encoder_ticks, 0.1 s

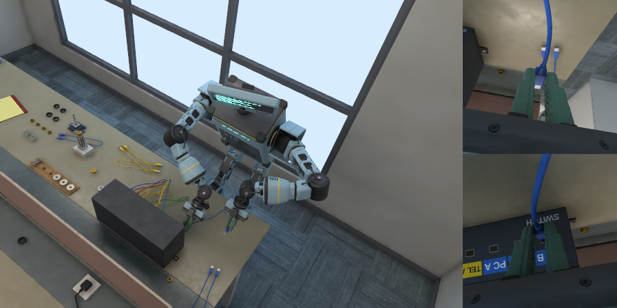R joints 122 -4 -124 80 46 -61 108, 625 45 54, 72 0 -70, -1 100 -1, 13. L joints 137 53 -112 117 68 -66 70, 557 247 185, 50 -1 -87, 1 100 0, 13. Torso joints 382. Base. Camera 1348 581 1568, -62 -31 -72, -55 82 12
3431,2006,637,2953,2575,1358,3282,13,3606,2648,776,3381,2823,1296,2844,13,382,0,0,2048

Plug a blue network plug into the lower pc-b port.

3423,2002,643,2918,2588,1372,3257,0,3607,2648,776,3382,2823,1296,2844,0,382,0,0,2048
